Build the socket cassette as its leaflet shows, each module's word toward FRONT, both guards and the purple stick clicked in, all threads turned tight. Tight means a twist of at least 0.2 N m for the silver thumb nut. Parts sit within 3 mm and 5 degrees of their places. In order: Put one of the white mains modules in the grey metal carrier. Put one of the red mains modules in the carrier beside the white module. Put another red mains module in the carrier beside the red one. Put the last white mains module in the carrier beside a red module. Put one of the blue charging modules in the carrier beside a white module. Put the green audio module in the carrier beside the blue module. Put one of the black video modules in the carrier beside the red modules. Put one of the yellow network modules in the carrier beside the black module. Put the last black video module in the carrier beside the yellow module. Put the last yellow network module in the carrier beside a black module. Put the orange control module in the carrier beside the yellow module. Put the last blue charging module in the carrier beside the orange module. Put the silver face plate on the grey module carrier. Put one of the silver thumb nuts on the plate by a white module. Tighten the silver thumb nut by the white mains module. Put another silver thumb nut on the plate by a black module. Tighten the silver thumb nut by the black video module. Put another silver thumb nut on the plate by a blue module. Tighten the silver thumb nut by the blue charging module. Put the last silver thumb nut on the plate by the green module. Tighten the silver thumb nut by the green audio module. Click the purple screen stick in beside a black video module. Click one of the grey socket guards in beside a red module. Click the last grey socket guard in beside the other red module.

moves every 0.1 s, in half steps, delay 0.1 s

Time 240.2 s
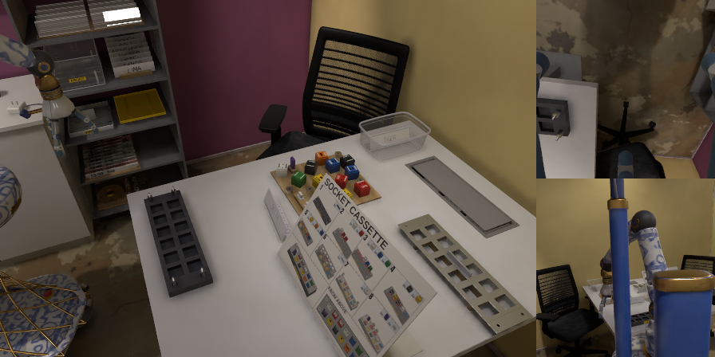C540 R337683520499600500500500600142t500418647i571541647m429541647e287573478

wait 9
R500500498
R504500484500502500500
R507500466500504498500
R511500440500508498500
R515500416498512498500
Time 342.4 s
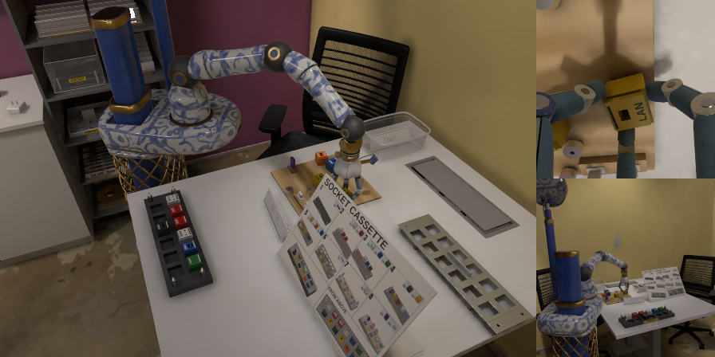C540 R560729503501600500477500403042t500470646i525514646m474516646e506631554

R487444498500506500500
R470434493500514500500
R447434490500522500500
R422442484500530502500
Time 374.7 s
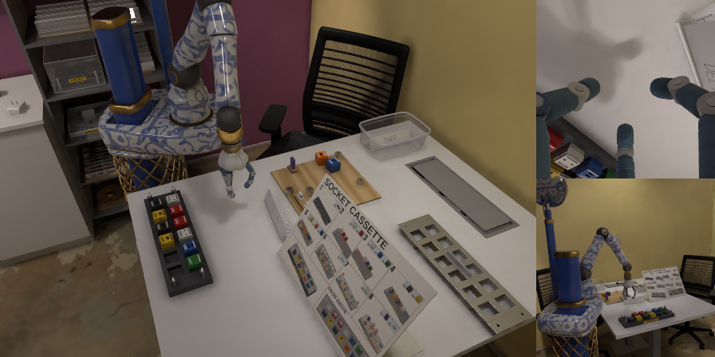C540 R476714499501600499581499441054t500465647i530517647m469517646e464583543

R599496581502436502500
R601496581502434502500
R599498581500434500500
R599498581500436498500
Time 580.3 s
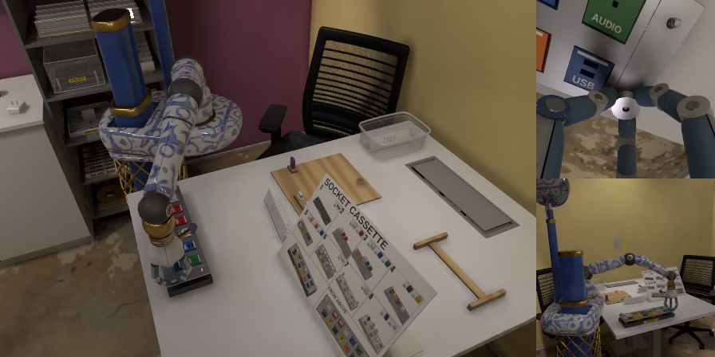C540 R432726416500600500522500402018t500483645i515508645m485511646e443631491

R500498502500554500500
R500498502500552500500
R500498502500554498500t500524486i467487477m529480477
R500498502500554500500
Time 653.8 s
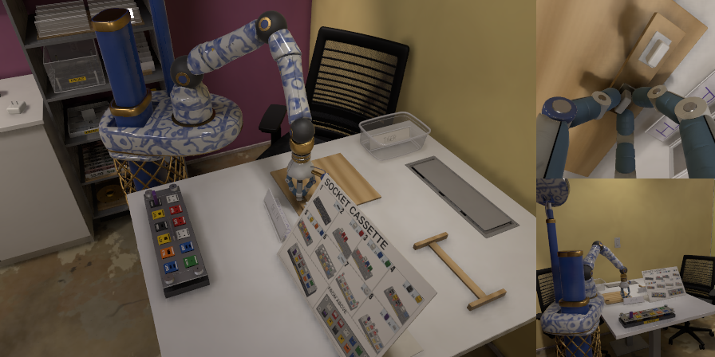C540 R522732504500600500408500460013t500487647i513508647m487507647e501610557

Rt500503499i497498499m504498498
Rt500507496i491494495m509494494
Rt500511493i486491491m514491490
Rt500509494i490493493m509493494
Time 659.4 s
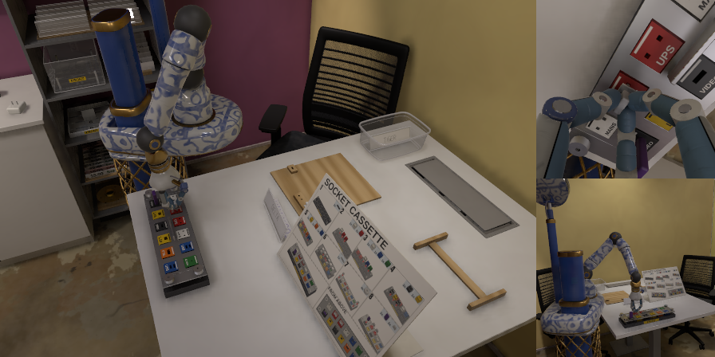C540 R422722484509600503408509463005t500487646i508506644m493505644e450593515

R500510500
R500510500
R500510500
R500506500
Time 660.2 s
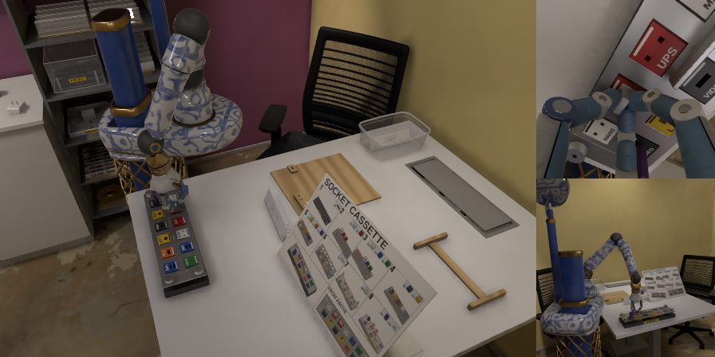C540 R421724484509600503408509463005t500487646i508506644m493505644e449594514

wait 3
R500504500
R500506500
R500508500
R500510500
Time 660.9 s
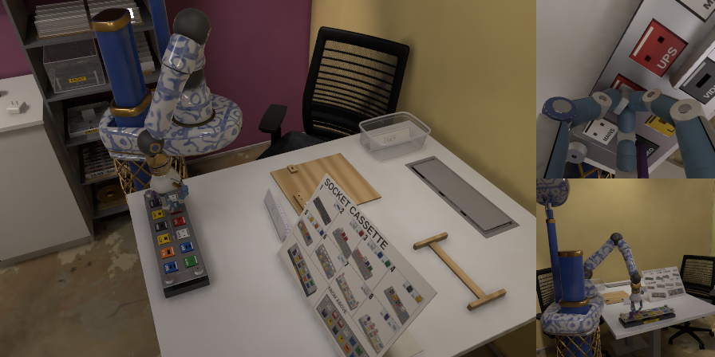C540 R421724484509600503408509463005t500487646i508505644m493505644e449594513

R500512500
R502514500
R502516500
R500516500t500513494i489493493m511493493
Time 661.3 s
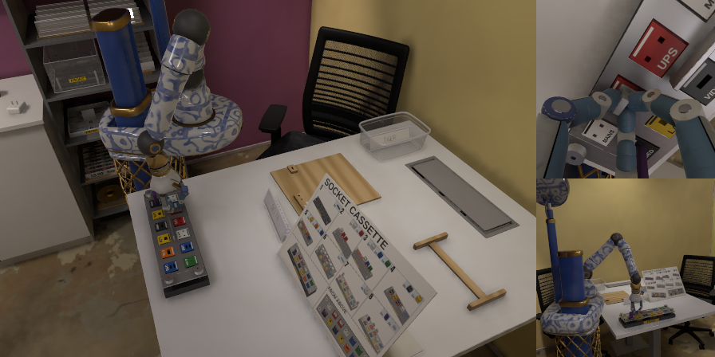C540 R421725484509600503408509463005t500487646i508505644m493505644e449595513

R500500500
hold
hold
hold
hold
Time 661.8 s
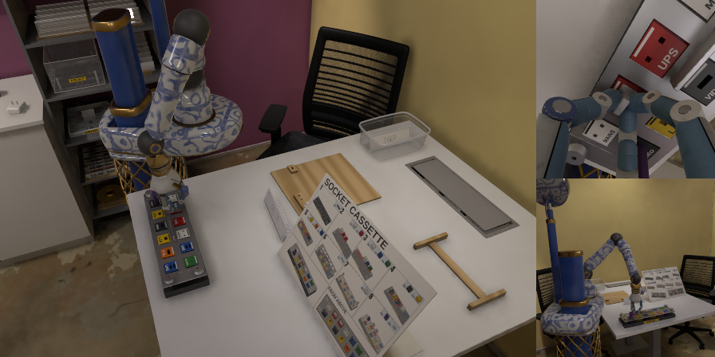C540 R422725484509600503408509463004t500487646i507506644m494506644e449595513

hold
R500498500
R500496500
R500496500
hold
Ri491491493m509491493
hold
hold
R500500500
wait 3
Rt500508496i495494496m506494496
Rt500501499i499499499m501499499
Rt500499500i501500500m499500500
Rt500499500i501501500m499501500
Rt500498500i502501500m498501500
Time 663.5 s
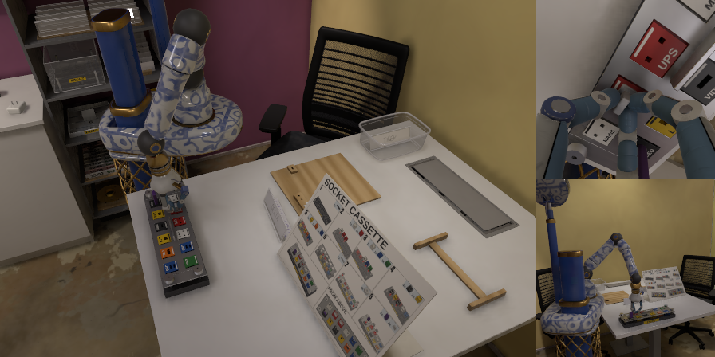C540 R422724484509600503408509463008t500485647i508508644m493507644e449594514

Rt500498500i502501500m498501500
Rt500492500i509504501m491504501
Rt500493500i510504502m490504502
Rt500495500i508503502m491503502
Ri505501501m494502501
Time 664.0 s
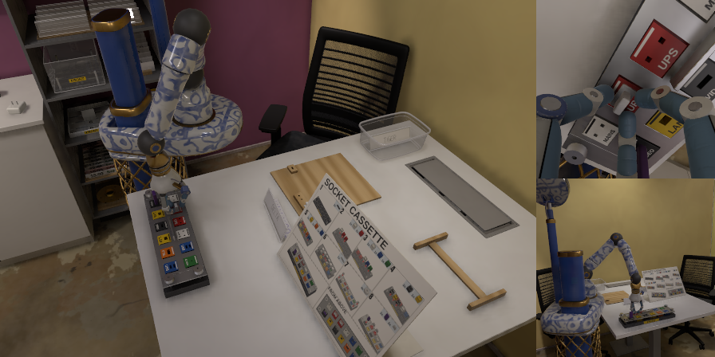C540 R422724484509600503408509463025t500477647i517511646m484511646e449594514

R500496500i503500501m497501501
R500488500
R504478501m499500501
R512468502
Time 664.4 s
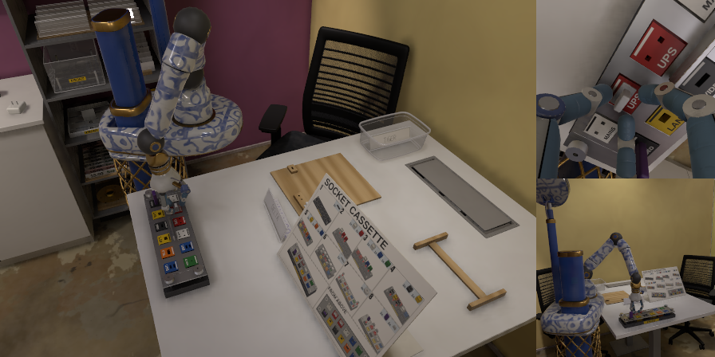C540 R422722484509600503408509463029t500477647i519511646m481512647e450593515

R529464503500500502500
R553464504
R581472506500500502500
R604484509500500502500
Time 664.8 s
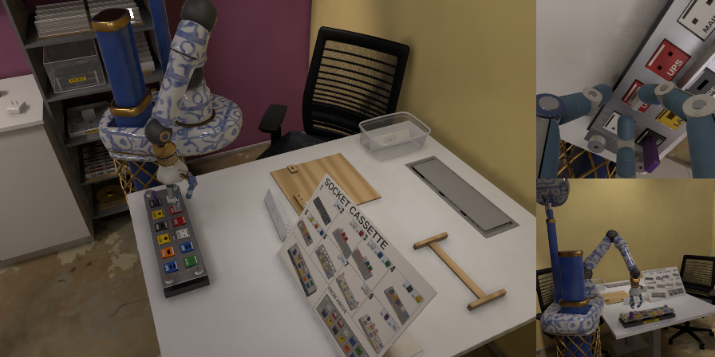C540 R433715485508600503408508463029t500477647i520511646m480512647e456588524

R618494510498500502500
R626500511499498504500
R626502511
R628502510500500502500
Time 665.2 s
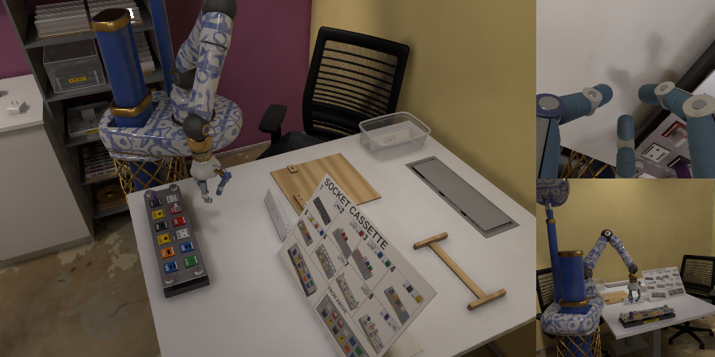C540 R459714487505600502408505462029t500477647i520511646m481512647e470588535

R626500511498500502500
R626500510
R626500511498500500500
R626502509498500502500
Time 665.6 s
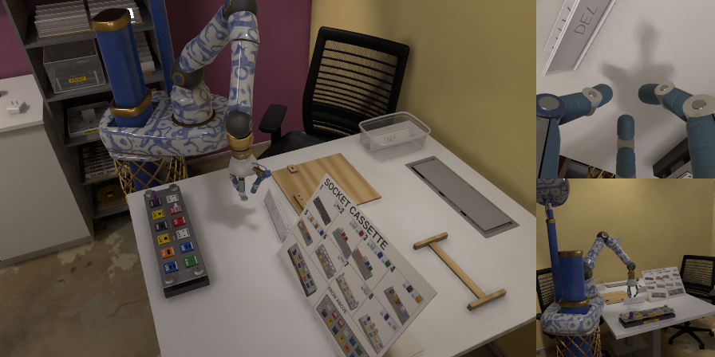C540 R486715488502600501407503462029t500477647i520511646m481512647e482593544

R624502511
R624502511498498500500
R620504509498498500500
R610514508498500502500e549554522
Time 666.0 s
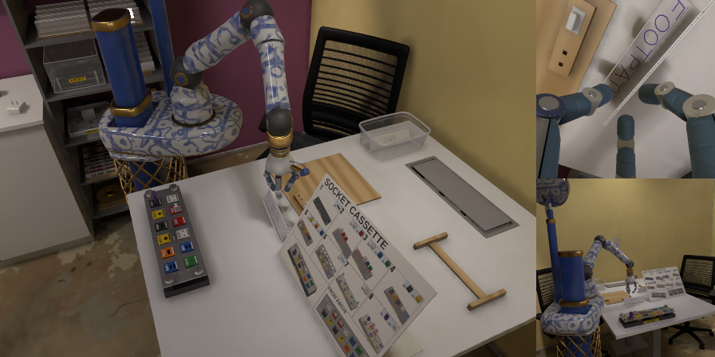C540 R512715491500600500408500461029t500477647i520511646m481512647e493601551

R590524507
R567532506
R541532503
R516526500
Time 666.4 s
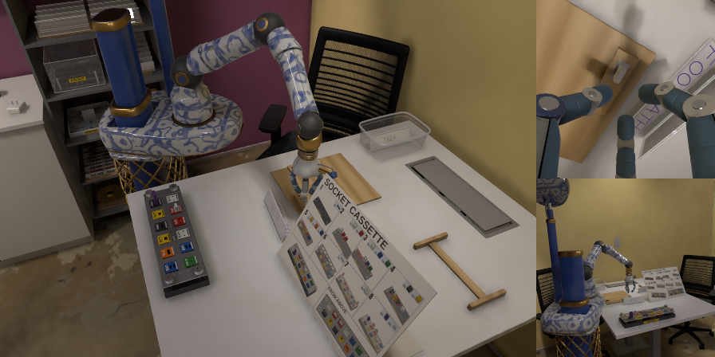C540 R527721492499600500408499462029t500477647i520511646m481512647e500611553

R504518500
hold
R500502500500500500500
hold
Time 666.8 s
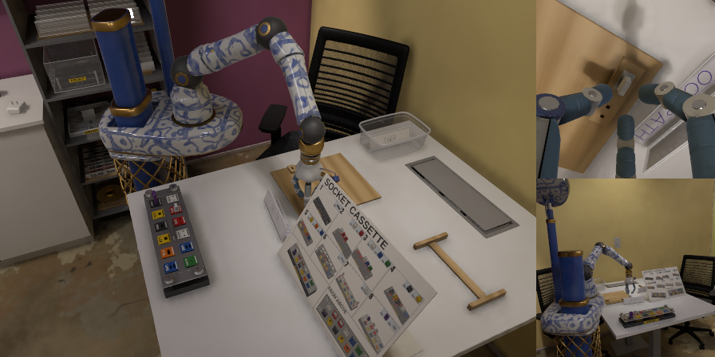C540 R528724492499600500408499462029t500477647i520511646m481512647e501613552

hold
R498504498
R498510498500498498500
R500518498
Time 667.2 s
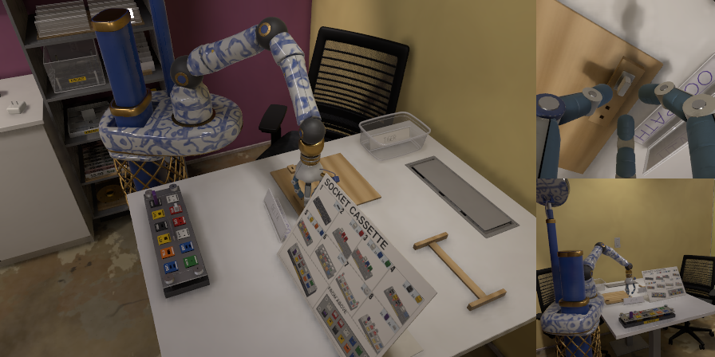C540 R528725492500600500408500461029t500477647i520511646m481512647e501613552

R500524498
R498526500
R498522500
R500516500
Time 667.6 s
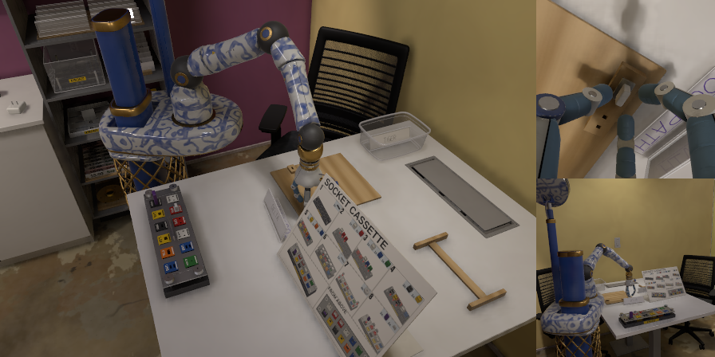C540 R527730491500600500408500461029t500477647i520511646m481512647e502616550

R502510500
R500506500
hold
hold
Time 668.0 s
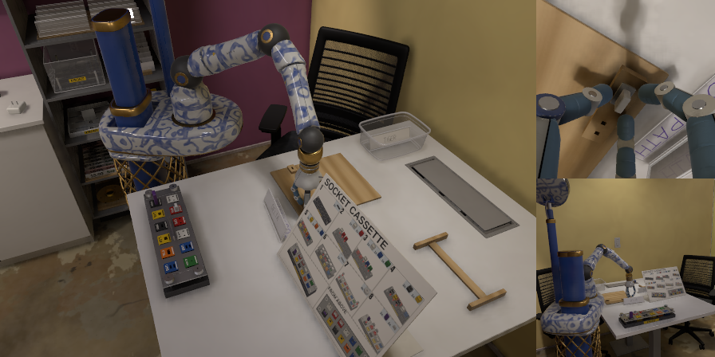C540 R528732491500600500408500461029t500477647i520511646m481512647e502617550

hold
Rt500505500i496498500m505497500
hold
Rt500505500i496498500m505497500
Rt500505500i496498500m505497499
Rt500505500i496498500m505497500
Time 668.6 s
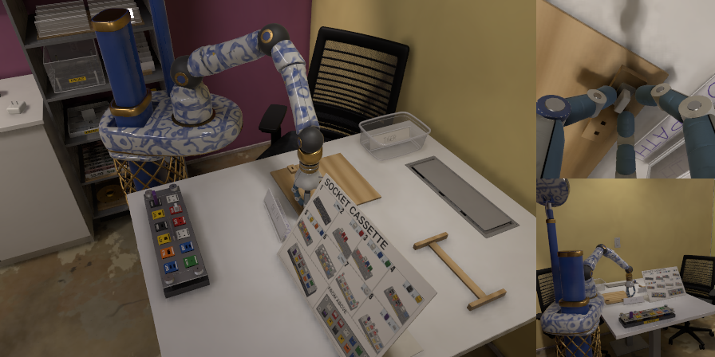C540 R528732491500600500408500461019t500482647i516509647m485509647e502617550

Rt500505500i496497500m505497500
Rt500505500i496497500m504497500
Rt500500499i498499500m500500499
Rt500505497i494496496m507496496
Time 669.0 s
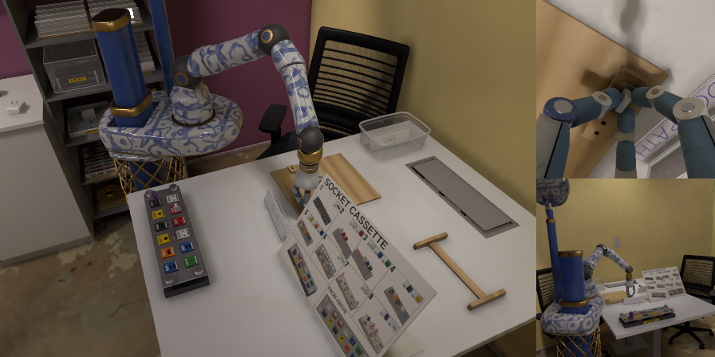C540 R528731491500600500408500461011t500486647i513507647m489507648e502617550

R500500500t500510495i488493493m513492492
Rt500514493i484491490m517490490
Rt500510495i491494494m507493495
R500494500t500510495i495494496m504493496
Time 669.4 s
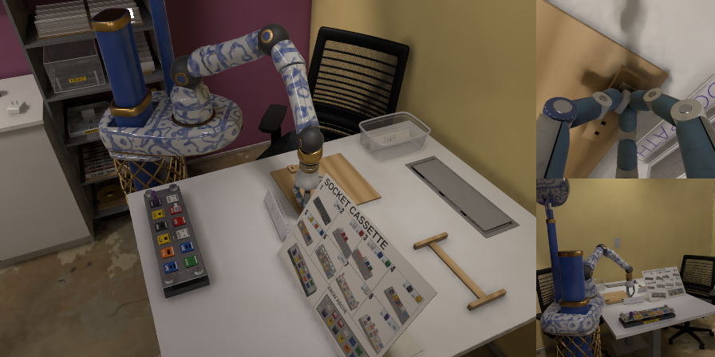C540 R528732491500600500408500461004t500487646i507506645m494506645e502617550

R500486500i496494497m504492496
R498472500t500511495i496493497
R496454499m505491496
R485438496t500512494i495492496
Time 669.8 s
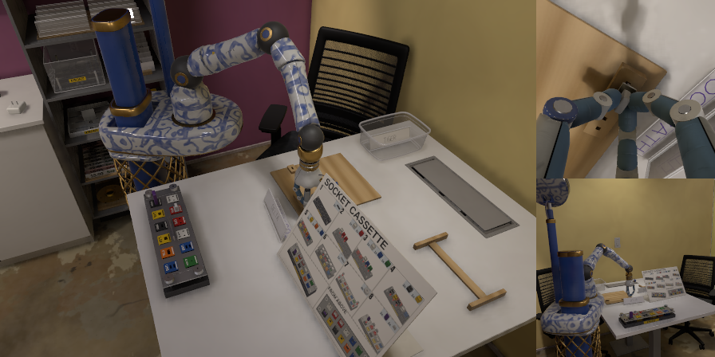C540 R527727491500600500408500461005t500487646i508506645m494506645e501613551

R469432494m505490496
R446438489502500498500t500513493i495491495m506490495
R419452484t500514492i493490494m507488493
R394468477502502498500
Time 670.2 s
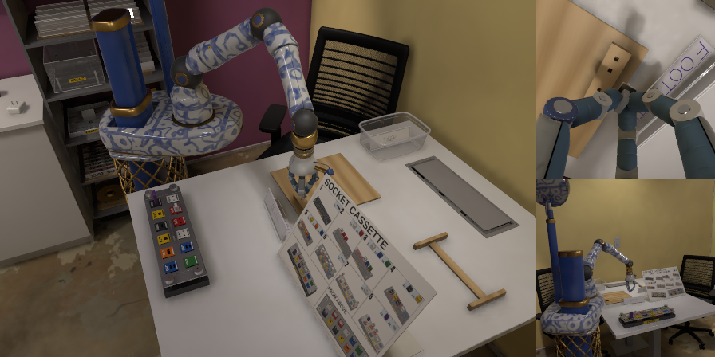C540 R519714490502600500408502461004t500487647i508506645m494505645e493602551

R378484475t500513493i489493492m512491491e456460473
R370496472502502500500e455468465
R368498472502502500500e452474458
R368498472502500498500e450476454
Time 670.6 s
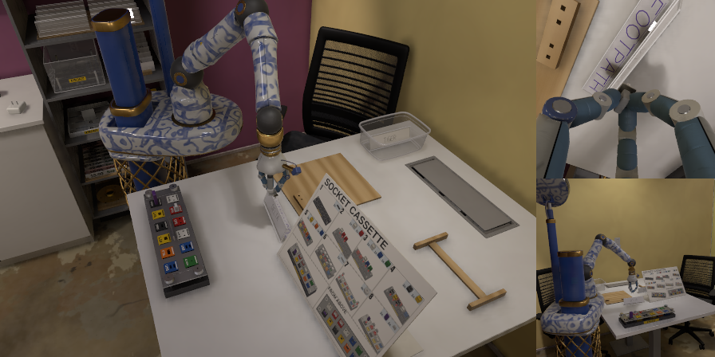C540 R493711484503600501408503462004t500487646i507506644m495506645e483594544

R368498472502500498500
R366500472
R368498472502502500500
R368498472502502500500
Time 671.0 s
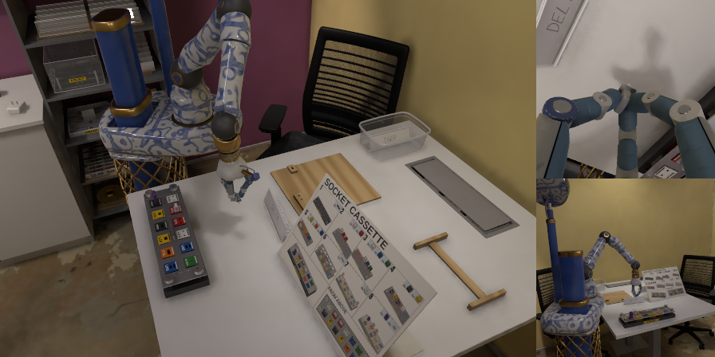C540 R465711479506600502408506462004t500487646i507506644m495506645e471590533

R368500472502502500500
R378506475
R390516477500502498500
R415526482
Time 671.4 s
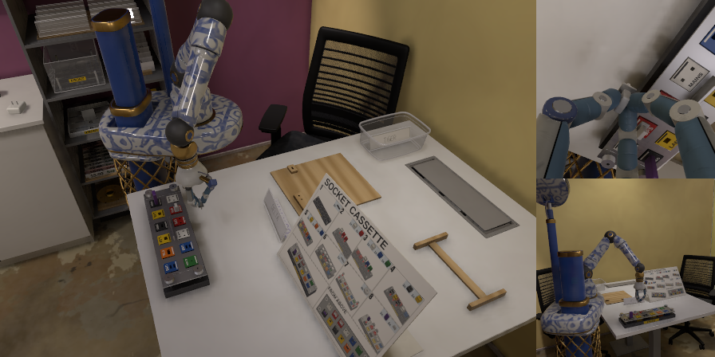C540 R438711473507600503407507463004t500487646i507506644m495506645e459592521

R440534487500500500500
R467534494
R488526498
R498516500
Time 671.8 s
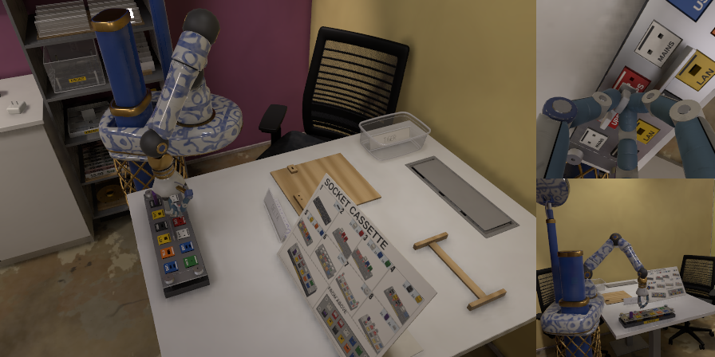C540 R427718471508600503407508464004t500487646i507506644m495506645e455596514

hold
hold
hold
R500502500500502500500
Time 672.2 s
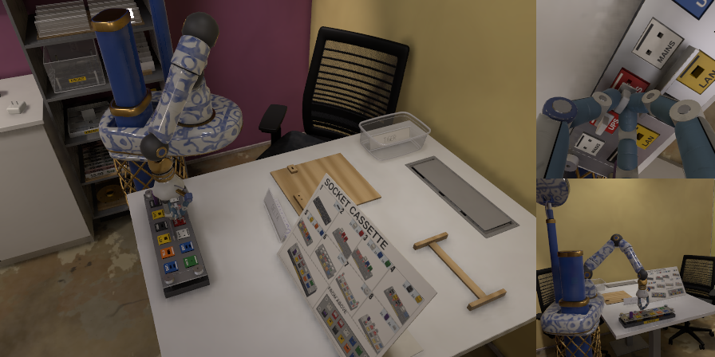C540 R427720471507600503407508464004t500487646i507506644m495506645e455597513

R500506498500506500500
R500510498
R500508500500502500500
R500508502
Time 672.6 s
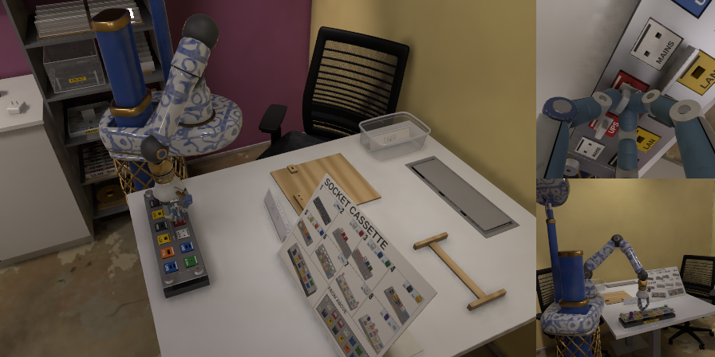C540 R427722471507600503406508466004t500487646i507506644m495506645e455598512

R500508500
R500508500
R500508500
R500510500i491492494m511490492
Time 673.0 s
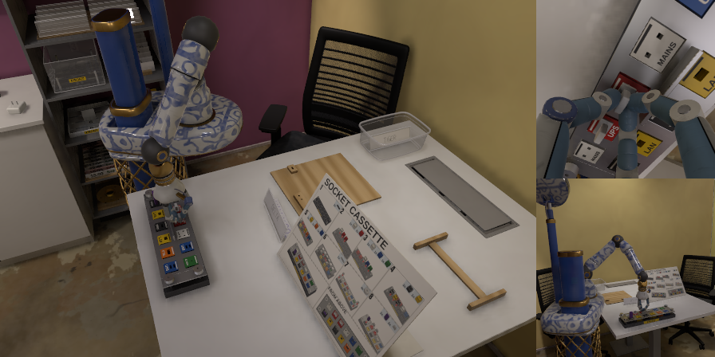C540 R427723471507600503406508467004t500487646i507506644m495506645e455599511

R500510500
hold
R500500500
hold
R500500500
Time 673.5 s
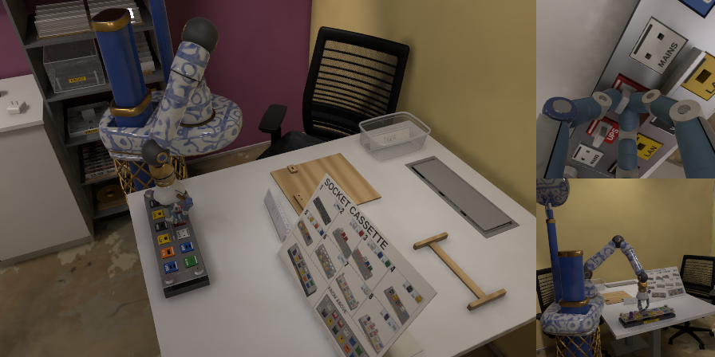C540 R427724471508600503406508467004t500487646i507506644m495506644e454599511

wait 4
R500504500
R500506500
R500508500
R500510500
R500512500
R500514500
R500516500
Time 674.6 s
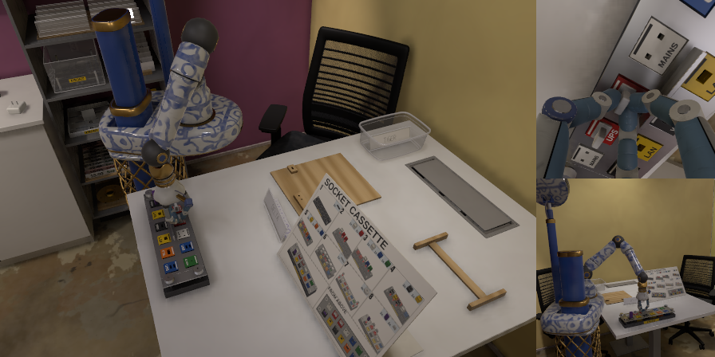C540 R426725471508600503406508467003t500487646i507505644m495506644e454600510

R500516500i490493493m510490492
Rm510491492
R500500498
hold
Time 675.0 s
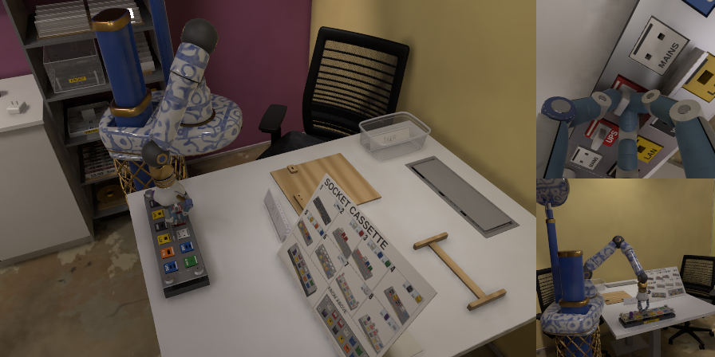C540 R426725471508600503406508466003t500487646i506506643m495506644e454600511

R500502500
hold
hold
hold
R500498500
R500496500
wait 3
Rt500507497i495496497m505495497
Rt500500499i499500500m501500500
Rt500499500i501500500m499500500
Rt500499500i501501500m499501500
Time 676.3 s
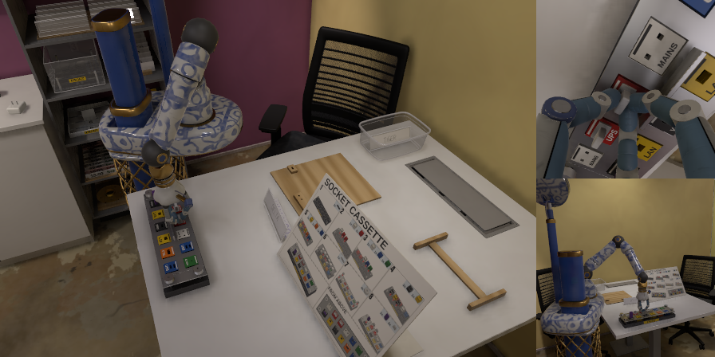C540 R426724471507600503406508467006t500485646i508507644m494507645e454599511

Rt500498499i502501499m498501499
Rt500498499i502501499m498501499
Rt500491500i509504501m489505501
Rt500486501i515507502m483507502
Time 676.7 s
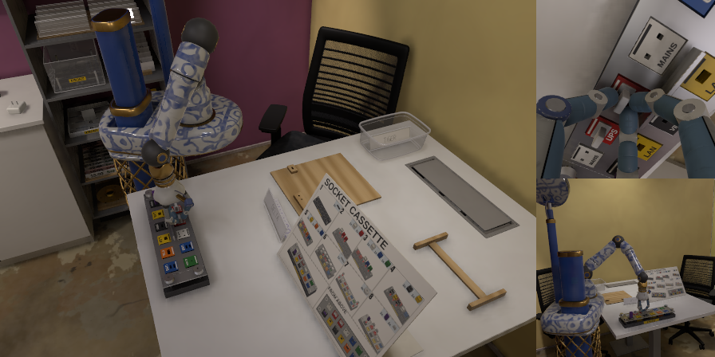C540 R426724471507600503406508467013t500482646i510508644m491508644e454599511

Rt500483501i519510503m480509503
Rt500482501i520510502m480510502
Rt500488500i516509501m486507501
Ri514509501
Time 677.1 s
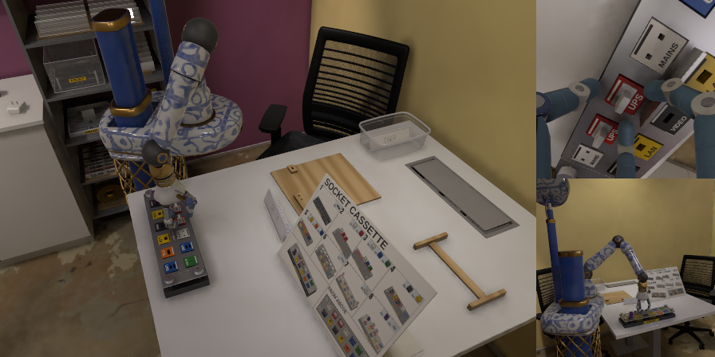C540 R427724471508600503406508466056t500461647i529514646m469519647e454599511

Ri512510501m496502500
R498500498i510511501
Ri509511501
Ri508511501
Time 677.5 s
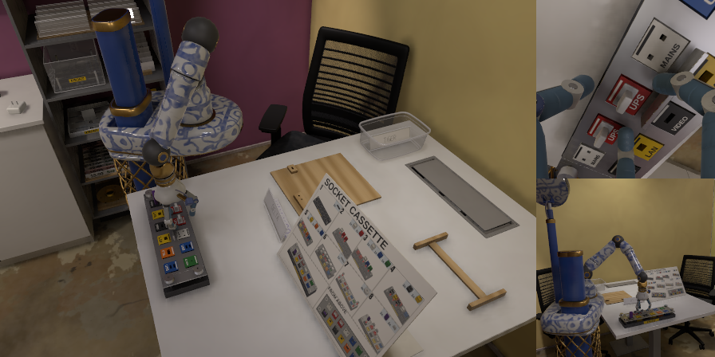C540 R427724471508600503406508466065t500459647i536516646m465520647e454599511

R496498499i508512501
R496490499
R496478497i506512501
R496464497i504512500
R496450499i501511500
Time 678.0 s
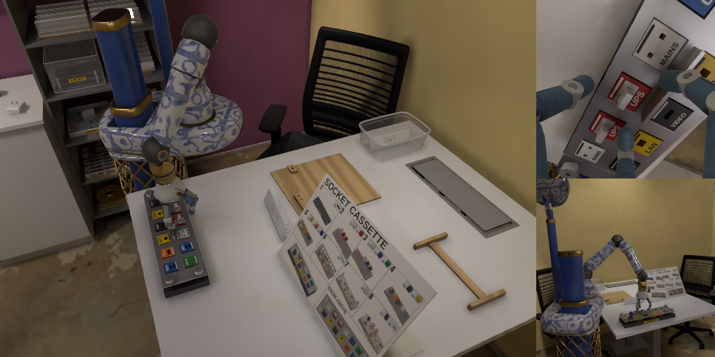C540 R427721471508600503406508466069t500459647i541522647m465520647e455596514

R500440500500498500500i498501500
R506434499500486500500i495493500
R514432498498472502500i495492500
R522428497496454502500i496494500
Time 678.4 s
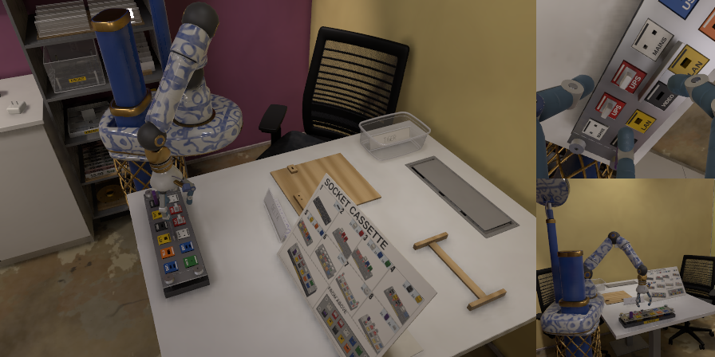C540 R427708471507600502409508460069t500459647i539525647m465520647e454589522

R528424497496438502500
R534422496497426504500
R538422495497420504500
R535424494497422504500
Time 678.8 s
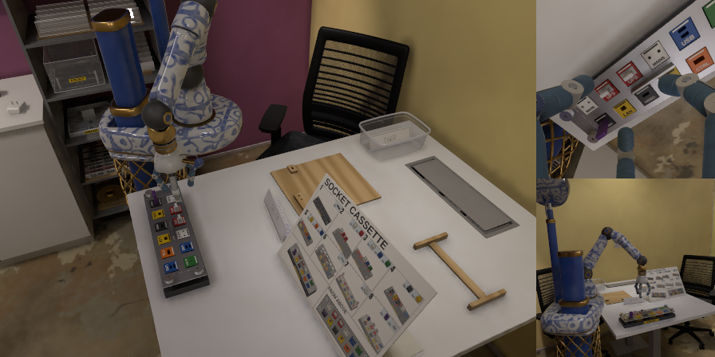C540 R434692470504600501437503422066t500459647i536521647m465520647e452580534

R530434496497430504500
R524450497499446504500
R518466498500464504500
R512480497500480502500
